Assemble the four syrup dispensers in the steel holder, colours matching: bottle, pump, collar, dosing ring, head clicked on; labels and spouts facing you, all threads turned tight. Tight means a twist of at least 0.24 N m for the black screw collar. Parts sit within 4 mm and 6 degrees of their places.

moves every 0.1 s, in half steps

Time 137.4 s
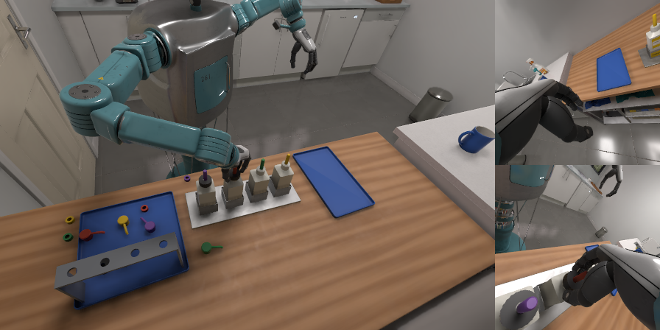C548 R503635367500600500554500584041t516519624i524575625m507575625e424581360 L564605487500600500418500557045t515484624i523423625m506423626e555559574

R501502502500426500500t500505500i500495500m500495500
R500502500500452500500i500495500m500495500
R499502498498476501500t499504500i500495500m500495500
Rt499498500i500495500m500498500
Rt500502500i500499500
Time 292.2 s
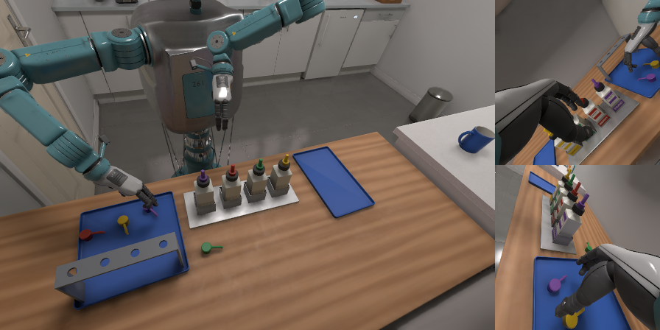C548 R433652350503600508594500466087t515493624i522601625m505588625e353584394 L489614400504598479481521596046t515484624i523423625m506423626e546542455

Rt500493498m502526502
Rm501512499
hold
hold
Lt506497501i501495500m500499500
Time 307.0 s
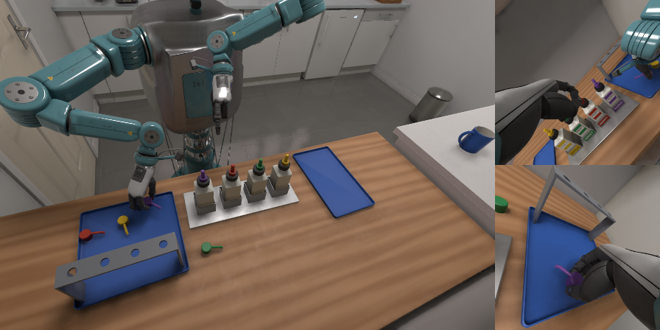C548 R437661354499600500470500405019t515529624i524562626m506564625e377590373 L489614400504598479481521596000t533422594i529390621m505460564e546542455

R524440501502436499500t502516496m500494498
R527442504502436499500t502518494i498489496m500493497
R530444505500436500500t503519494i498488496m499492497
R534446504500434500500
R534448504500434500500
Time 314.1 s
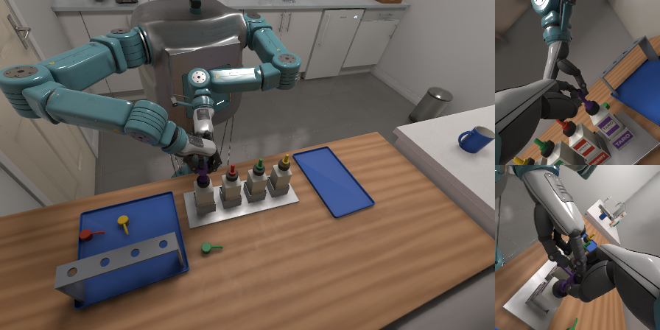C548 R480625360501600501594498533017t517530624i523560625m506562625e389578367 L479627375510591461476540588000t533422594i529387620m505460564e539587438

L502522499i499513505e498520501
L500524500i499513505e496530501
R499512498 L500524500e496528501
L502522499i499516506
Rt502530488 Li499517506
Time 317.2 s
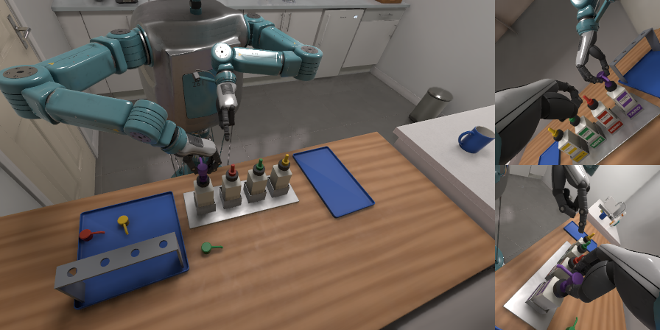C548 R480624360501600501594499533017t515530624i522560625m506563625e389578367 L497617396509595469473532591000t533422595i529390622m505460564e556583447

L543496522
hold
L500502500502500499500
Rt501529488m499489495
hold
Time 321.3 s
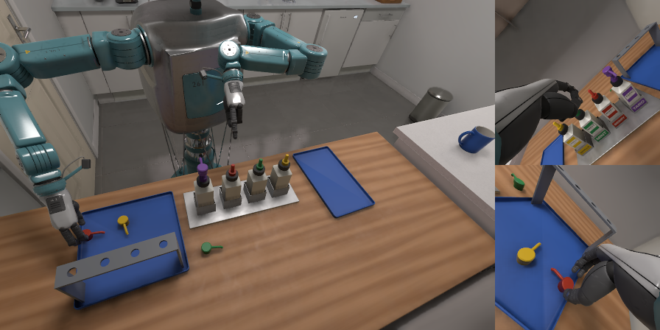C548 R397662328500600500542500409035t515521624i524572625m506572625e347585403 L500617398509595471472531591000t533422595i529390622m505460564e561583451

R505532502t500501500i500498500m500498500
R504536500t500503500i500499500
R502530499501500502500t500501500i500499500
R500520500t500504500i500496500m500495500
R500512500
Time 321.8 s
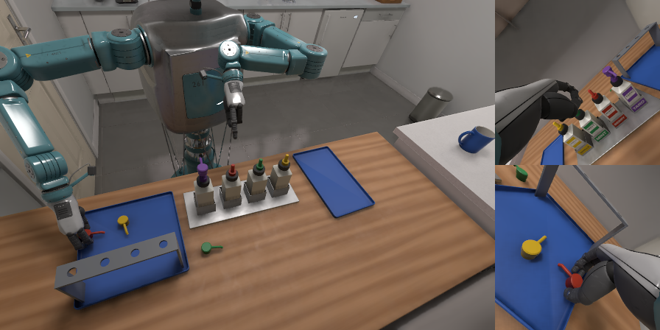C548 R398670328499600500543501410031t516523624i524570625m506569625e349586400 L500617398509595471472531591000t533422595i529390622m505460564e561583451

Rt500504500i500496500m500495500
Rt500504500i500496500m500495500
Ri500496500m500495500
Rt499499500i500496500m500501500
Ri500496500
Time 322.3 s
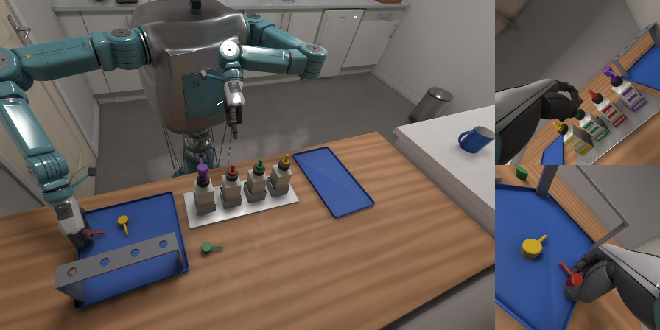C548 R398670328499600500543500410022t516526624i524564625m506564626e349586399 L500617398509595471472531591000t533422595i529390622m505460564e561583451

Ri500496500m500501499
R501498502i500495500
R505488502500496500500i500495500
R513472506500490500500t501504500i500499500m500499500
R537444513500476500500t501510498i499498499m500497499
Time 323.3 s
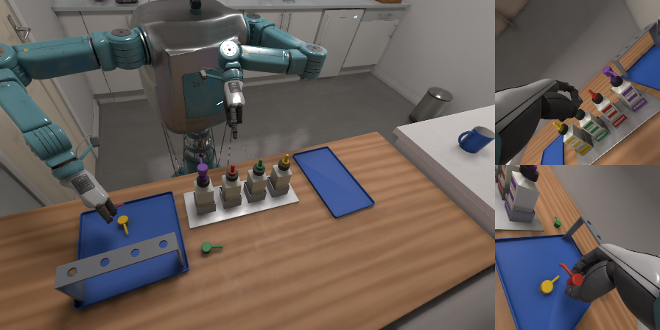C548 R417648336499600499573500432019t515528624i524560625m506564625e349584400 L500617398509595471472531591000t533422595i529390622m505460564e561583451

R594428536502454499500t501515496m500493498
R598432536502454499500t501516495i499492497m500492497
R601436538500454500500t501513496i499493497m500494497
R603440537500454500500t501510497i499495498m499495498
R603444539501454497500e563476436
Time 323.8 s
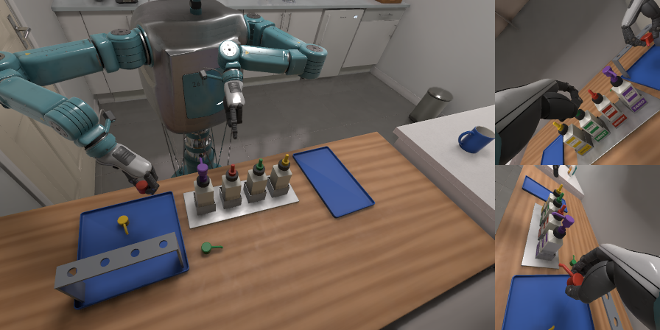C548 R446627347499600500596501473018t515529624i524559625m507564624e360582386 L500617398509595471472531591000t533422595i529390622m505460564e561583451

R606448540501454497500e573470439
R608452539500454500500e583466439
R611460540500454500500
R611466542500456500500
R612474544502456499500
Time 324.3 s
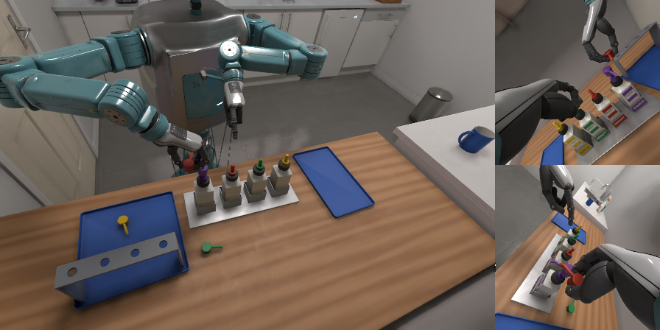C548 R475615357499600500599501516018t515529624i524560625m506564624e384574370 L500617398509595471472531591000t533422595i529390622m505460564e561583451

R614486543502454499500t501512497i499494498m500494498
R611500540500456500500t501511497m500495498e617494475
R583508530499468498500t501513496m500494498e587498487
R549512519499480498500t501515496i498493498m500493498e556502495
R525512509499488498500t501516496
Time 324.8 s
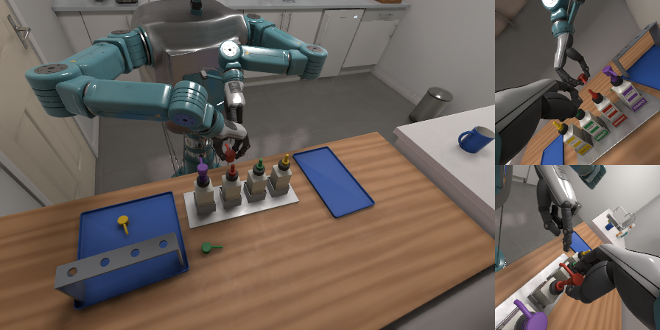C548 R499615366499600500588501547018t515529624i524560625m506564625e410573364 L501617398509595471472531591000t533422595i529390622m505460564e561583451

R516508507499494498500t500510497i499495498m500495498
R510508504500498500500t500509498
R504502500
hold
hold
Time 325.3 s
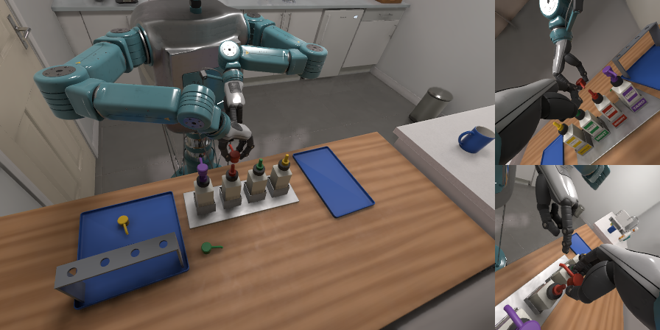C548 R501616367499600500587501550018t515528624i524559625m506564624e412573364 L500617398509595471472531591000t533422595i529390622m505460564e561582451

hold
R496520501t501513496m500494498 L484510487490490496500
R494538502t502514496i499494498 L469520476479482491500
R494536500t502515496i499493498m500493498 L466524468475482491500
R498522501 L478520466477484492500
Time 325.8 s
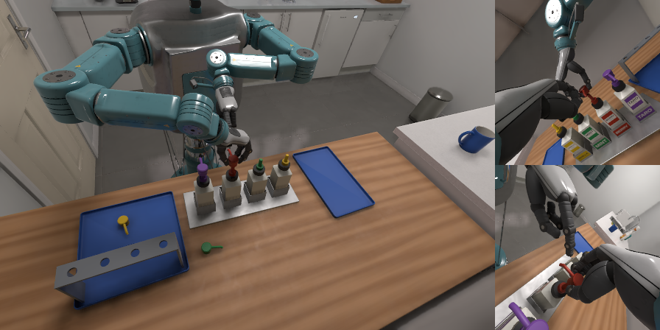C548 R500622367500600500587500550018t515529624i524559625m506564625e411576364 L496620393517590461466543584000t533422595i529390622m505460564e552585444

R501516502m500492497 L494518464487490494500
R500512500 L506518461
L514516460
R500506500t501517495i498492497m499491497 L517514461
Rt502519494i498491497 L514510471
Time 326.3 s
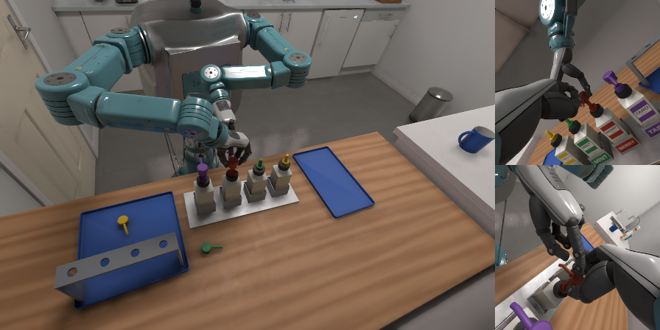C548 R501624368500600500587500550017t515529624i524559625m506564624e411577364 L497625383521588457463548579000t533422595i529390622m505460564e548588443

Rt502521493i498490497m499489496 L508506482e506498498
L503502492e503496497
Le504496499
L500498500498500501500
hold
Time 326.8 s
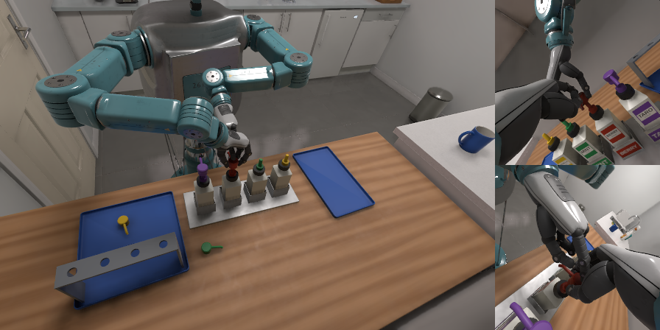C548 R501624368500600500587500550016t515530624i524558625m506563624e411578363 L498626381521587456463548579000t533422595i529390622m505460564e549587442

hold
R499504498501500497500t502523492i498489495m500488495 L502506499
R499504498503502497500t502525491i497488495 L500512500
Rm500487495 L500516500
R500506500 L498518501
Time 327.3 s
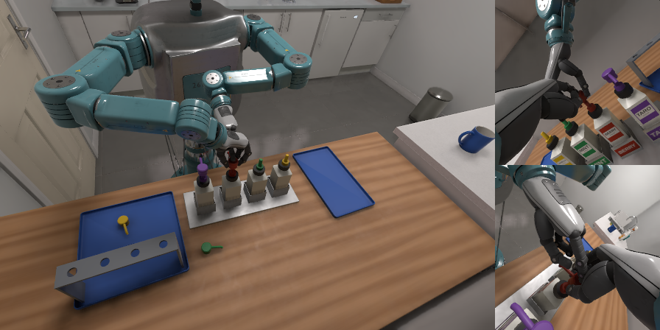C548 R501624368502600501587498549016t514530624i523558625m506563624e410579363 L498627381521587456463549579000t533422595i529389621m505460564e549588442

R500508500500500500500 L499520503
R499510498 L499524503
R499510498 L499526503
R499510498 L501528502i500506503
R499510498 L501530502i501507503
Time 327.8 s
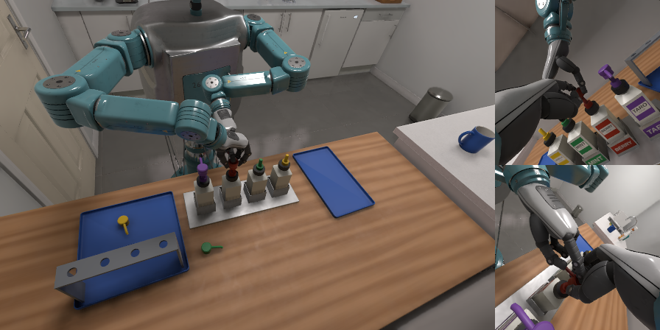C548 R501625368502600501587498549016t514530624i523558625m506563624e410579363 L498631382521586454463551578000t533422594i529379616m505460564e548591442

R499512498 L500530500i501510505
Li501514506
Li500518508
Lt500501501i500520509
Li500522509
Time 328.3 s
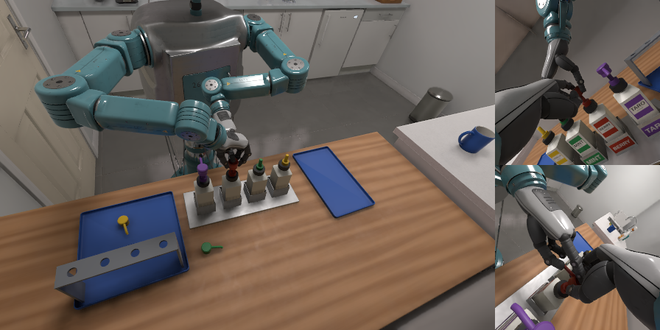C548 R501625368502600501587498549016t514530624i523558625m506563624e410579363 L498632382521585452463552577000t533422594i529376614m505460564e548592442

Li500524510
R499508498t504526491 L503506497t499501501i500526510
R499506498 L504494494513500501500t499501501i500527510e504484500
R499504498 L502484493519498505500i499526509
R499502498 L497476497525494509500i498524507
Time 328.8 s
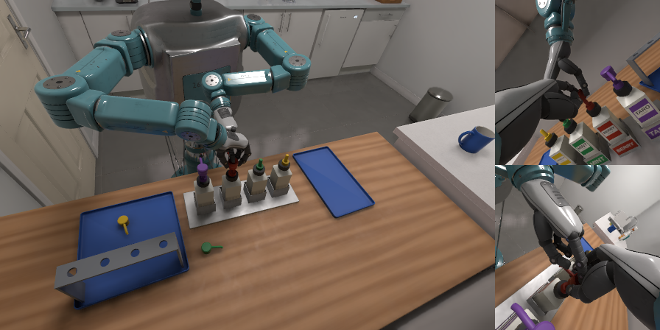C548 R501625368502600501587498549016t515530624i523558625m506563624e410579363 L498628381520588457461547579000t532423595i530390621m505460564e548590442

L494476500531492513500t500499500i497523506
L492478501529492514500i497520504
L493488503519496510500i497517503
Li498516502
Li498512502
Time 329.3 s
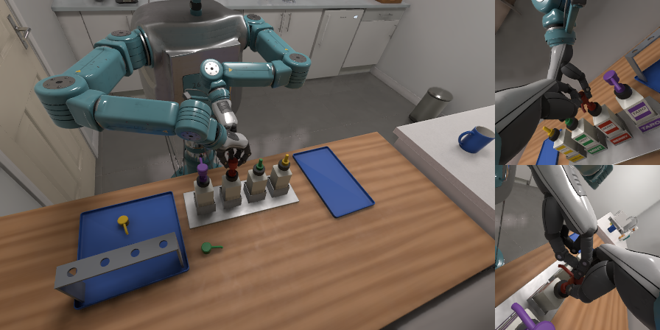C548 R501625368502600501587498549016t515530624i523559625m506563624e410579363 L497623382515595471454532583000t532422595i528405625m505460564e547587441

Li499508501
Rt502526490i498487495m500487494 Li499505501
L499516503i499502501
Rt502527489m499486494 L499524503504500500500i499501500
R500504500t502524491i498488495m499487495 L499530503i499500500
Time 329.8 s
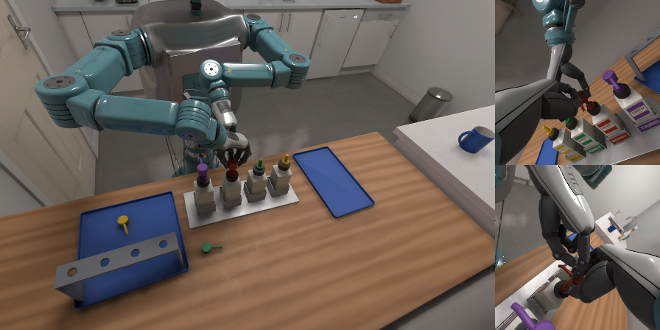C548 R501625368502600500587498549016t514530624i523558625m505564624e410579363 L496624382515594470454533582000t532422595i528400624m505460564e547588441

R500506500t501520493i499490496m500489496 L501534502i499500500e500506500
R500508500t503523492i499489496m500488495 L503536501i500500501e500508500
R500508500t504526490i498489496m500486495 L504538499i500501500
R500506500t505528490m500485494 L504538499i501501500
Rt505528489 L504538499i501502501
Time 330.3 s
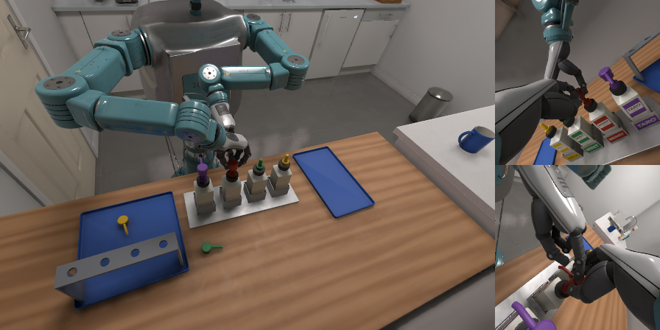C548 R500625368502600500587498549015t513530624i523557624m506564624e410580363 L495627383516593467454536581000t532422595i528388620m505460564e546589441

L505534496
R501508502 Li501506503
R501508502 Li500509504
hold
Rt507528489 L508524493i501510504
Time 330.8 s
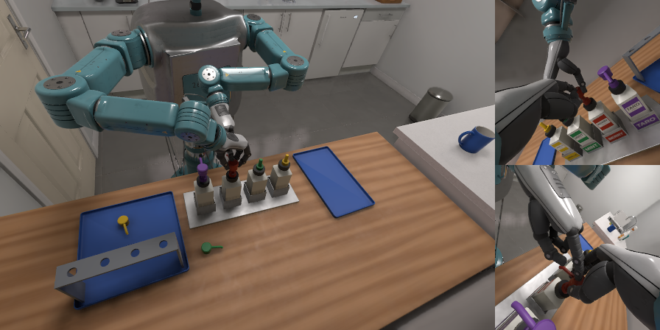C548 R501625367502600500587498549015t512530623i523556624m507564624e410580363 L495628384516593467454537581000t532422595i528384619m505460564e546590441

R501504502 L508512493i501511504
R501500502 L508498493i501512505
L506488493i500512504
R501498502 L502480499i500510503
R501496502 L491478516e497468497
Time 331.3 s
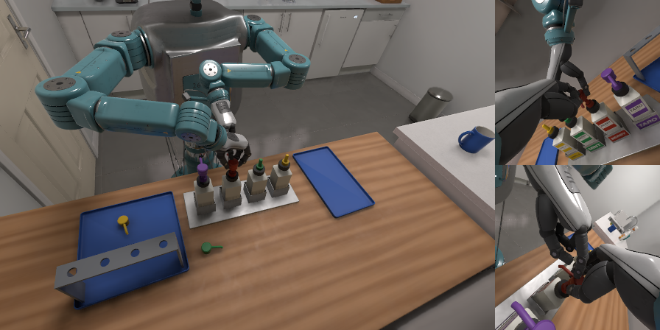C548 R501625368502600501587498549015t514530623i523557625m507564625e410580363 L496624383515595472454532583000t532422595i529397624m505460564e547588441

R500496500t505521493i498492497m499487495 L482476535i500502501e494458496
R498496501t505518494i499493497m499488495 L487478548i500494498e500460500
R500496500t505520494i498492497 L504480552502502499500i500492498e514454509
Rt505523492i498490496m500486494 L536486548502504499500e539442528
Rt505526490i498488495m500485493 L566490541502506499500e566452547
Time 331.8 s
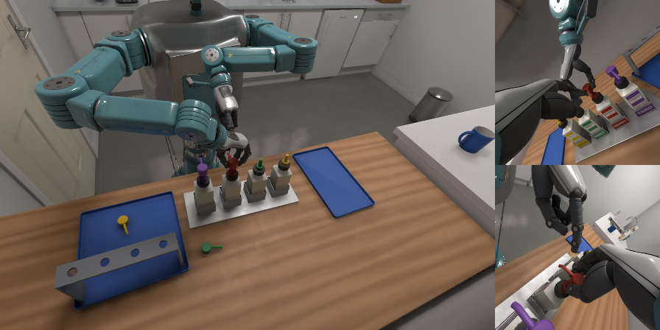C548 R501624368502600501587498549016t515530624i524558625m506564625e410579363 L499619396515595472456531584000t532422595i529391622m505460564e550575443

Rt505527489m499484493 L579492536e581478558
R500500500i497488495 L580494535501504502500e580492567
Rt504524491i497490496m499485493 L579494536500506500500e580494576
Rt505526490i497489496m500484493 L573494533500506500500e570496578
L547496520
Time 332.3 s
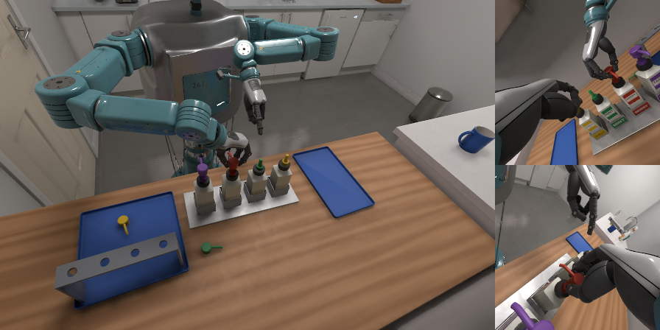C548 R501624368502600501587498549015t515531623i524557625m506564625e410579363 L519617405513595472460531586000t532422595i529390622m505460564e571572462

hold
Ri497488495
hold
hold
R500504500499514503500
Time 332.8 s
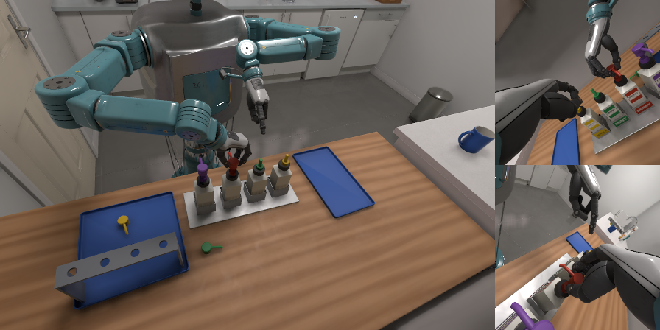C548 R501624368501600501588498548015t515531623i524557625m506564625e410579363 L519617405513595472460531586000t532422595i529390622m505460564e572572464

R500506500499524503500t503520493i498491497m500488495e490482502 L500502500
Rt501507498i499497499m500496498
R499500498500506500500t500499500i500501500m500501500
Rt501499500i500501500m500501500
R500498500t501499500i500502500m500501500
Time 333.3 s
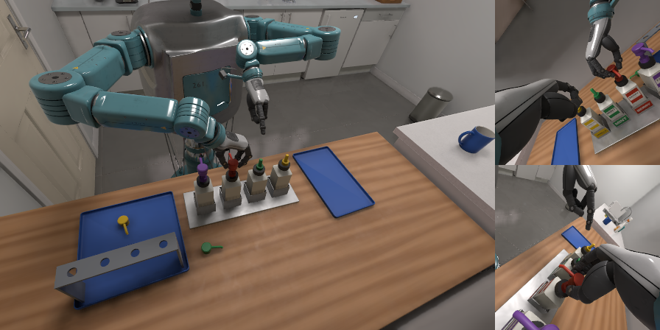C548 R500625367500600500592500539019t514529624i524559625m506566625e408577364 L519617405513595472460531586000t532422595i529390622m505460564e572572464

Rt501498500i500502500m500502500
R500494500500498500500t501495500i500507500m500505500
R500482500500488500500t500490500i500515500m500510500
R500466496501484497500t500493500i500512500
R503448469501510497500m501504500
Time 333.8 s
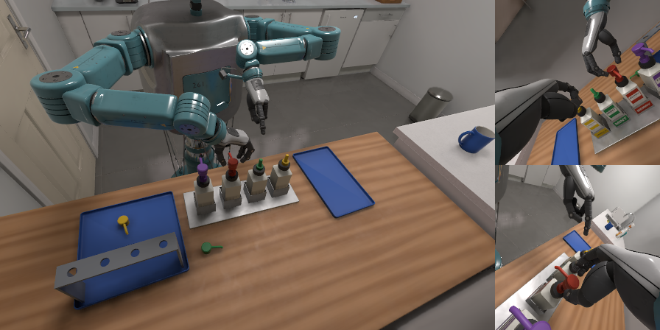C548 R501620366502600501590498545039t515520624i524573625m506576625e410576364 L519617405513595472460531586000t532422595i529390622m505460564e572572464

R503442437500542500500t500501501i500499500m501497500
R501476411498562501500i500498500
R502524396500568500500
R497558396500570500500e496502500
R494574403501570502500
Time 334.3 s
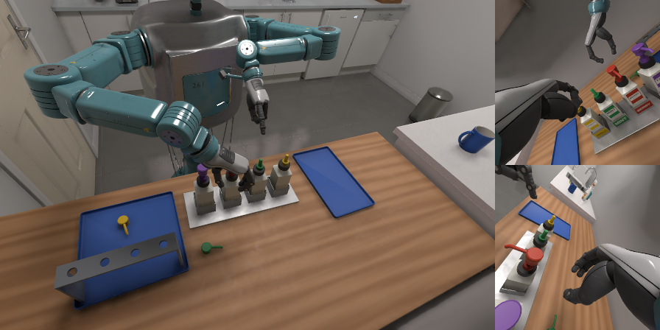C548 R501620345501600500600499495036t515521625i524572625m507573625e408573364 L519617405513595472460531586000t532422595i529390622m505460564e572572464

R488584415498570501500
R483594425498570501500
R474600435498570501500
R468606446498570501500
R459610462500570500500
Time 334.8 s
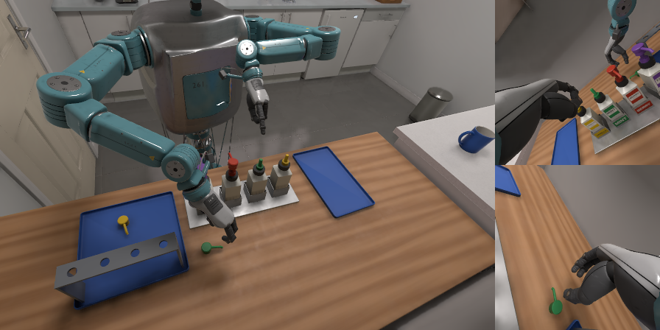C548 R494647324500600500572500431036t515522625i524572625m507573625e409579363 L519617405513595472460531586000t532422595i529390622m505460564e572572464

R454604477500568500500
R460578492498550501500e500532500
R474546500497530499500e500516500
R484526502498518501500
R488518503500512500500
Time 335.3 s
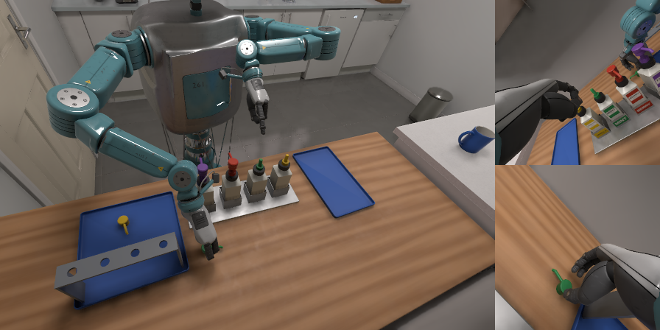C548 R486662322500600500544500410036t515522625i524572625m507572625e410586363 L519617405513595472460531586000t532422595i529390622m505460564e572572464

R493512503500508500500
L500500500
R501500502500500500500
hold
hold
hold
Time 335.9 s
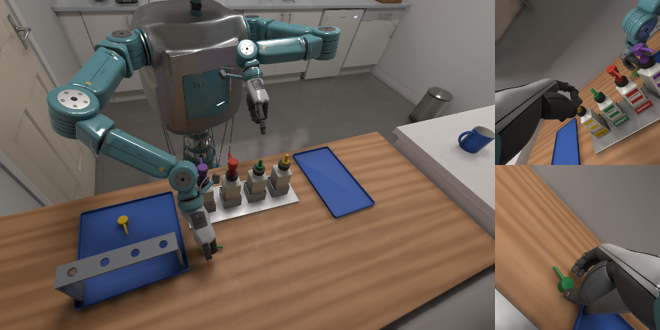C548 R486663323500600500542500409036t515522625i524572625m507572625e410587363 L519617405513595472460531586000t532422595i529390622m505460564e572572464

R500516500
R502532499t500502500i500499500m500498500
R502538499501498502500t500505499i500498500
R500532500t500503500
R500520500500500500500t500505500i500496500m500495500
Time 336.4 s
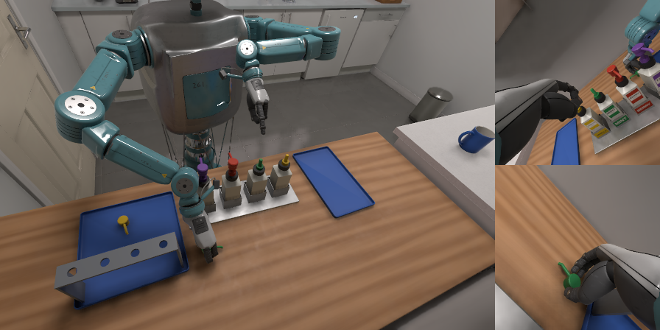C548 R486670323499600500543500410031t515525624i524570625m507571625e411590363 L519617405513595472460531586000t532422595i529390622m505460564e572572464

R500510500t500504500i500496500
R500504500t500505500i500496500m500495500
Rt500505500i500496500m500495500
Rt500499500i500495500m499500500
Rt500501500i499500500m500499500
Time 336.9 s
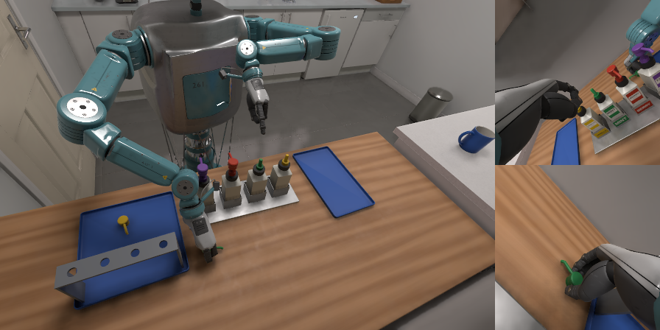C548 R486671323500600500543500410022t515528625i524566625m507566626e412591364 L519617405513595472460531586000t532422595i529390622m505460564e572572464

Rt500508497i499498499m500496498
Rt501515496i499496499m500493498
R500498500t501511497i500496499m500495498
R506488498500494500500t500510498i500495499m500494498
R513472495500486500500t500511497i499494498
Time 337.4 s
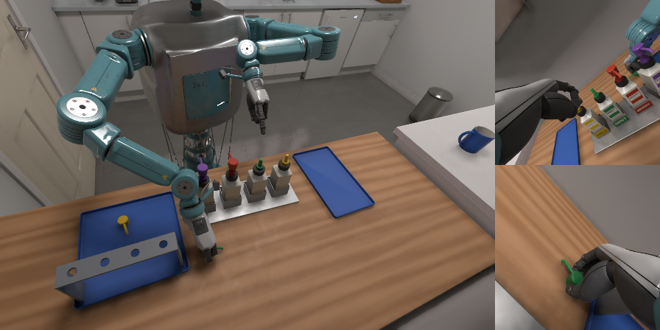C548 R486670323500600500544500410020t516530624i524565625m507565625e412591364 L519617405513595472460531586000t532422595i529390622m505460564e572572464

R532444494500468500500e506464498
R550418495500448500500t501512497m499493498
R559404507500438500500
R559404520502436499500
R554408534502436499500t501514496i499493498m500492497
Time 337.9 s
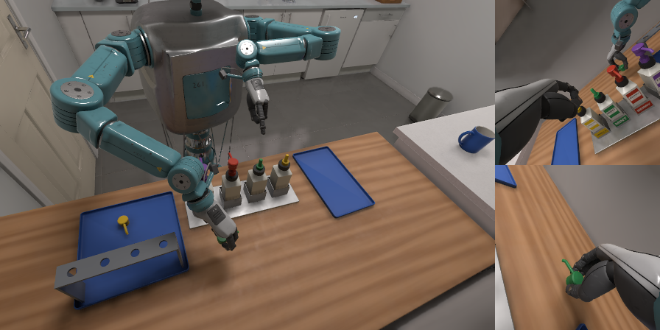C548 R498650323500600500579500438019t515531624i524565625m506565625e414581363 L519617405513595472460531586000t532422595i529390622m505460564e572572464

R553412546500436500500t501513496i499494498m500493497
R550418560500436500500t501514496i499493498m500492497
R547424570500436500500t501512497i499494499
R542432578500438500500e529482503
R538438586500438500500t501514496i499493498
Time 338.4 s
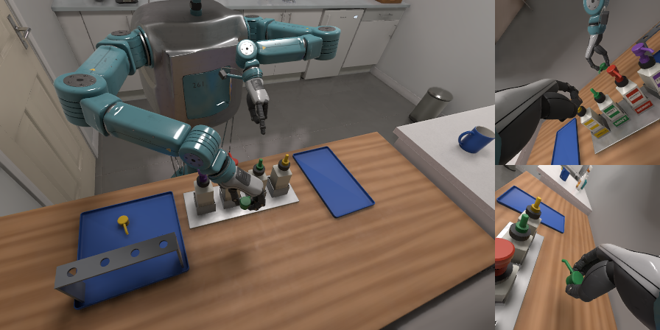C548 R511628340500600500600500492019t516530624i523564625m506564625e420576364 L519617405513595472460531586000t532422595i529390622m505460564e572572464

R536444591500436500500t501516495m500491497
R533454594502436499500t501517494i499492497m500491496
R531462600502438499500
R526470599500440500500t501517495i499492498e545494510
R519482576500454500500t500514496i499494498m499492497e540490510
